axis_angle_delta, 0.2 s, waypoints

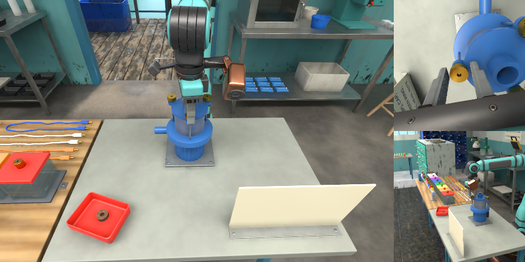R 451 -53 218, 0 0 -100, -99 -12 0, 35. Camera 927 -60 582, -75 4 -66, 4 100 2

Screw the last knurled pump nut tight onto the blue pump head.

position: 0.0 0.0 0.0; rotation: 0.00 0.00 1.00 36.0
